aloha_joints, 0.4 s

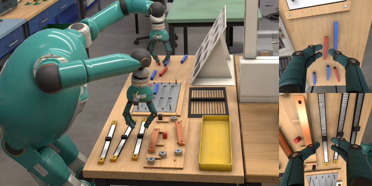R joints 118 107 -82 114 -71 92 37, 417 -394 61, -7 1 -100, -100 6 7, 28, tips 0 -24 145, 12 22 147, -12 22 147. L joints 118 84 -71 116 -75 92 -135, 468 240 77, 4 -2 -100, -97 24 -5, 17, tips 0 18 145, 12 -16 147, -12 -16 147. Torso joints 362. Base. Camera 575 -1830 779, -10 92 -39, 100 8 -6
[2.054, 1.470, -1.242, 2.017, -1.310, 1.605, -2.348, 0.13, 0.000, 0.018, 0.145, 0.012, -0.016, 0.147, -0.012, -0.016, 0.147, 2.060, 1.862, -1.438, 1.983, -1.238, 1.611, 0.638, 0.23, 0.000, -0.024, 0.145, 0.012, 0.022, 0.147, -0.012, 0.022, 0.147, 0.362, 0.000, 0.000, 0.000]

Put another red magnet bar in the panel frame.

[2.005, 1.507, -1.254, 2.008, -1.347, 1.578, -2.429, 0.13, 0.000, 0.017, 0.145, 0.012, -0.016, 0.147, -0.012, -0.016, 0.147, 2.060, 1.862, -1.438, 1.984, -1.239, 1.611, 0.639, 0.23, 0.000, -0.024, 0.145, 0.012, 0.022, 0.147, -0.012, 0.022, 0.147, 0.363, 0.000, 0.000, 0.000]
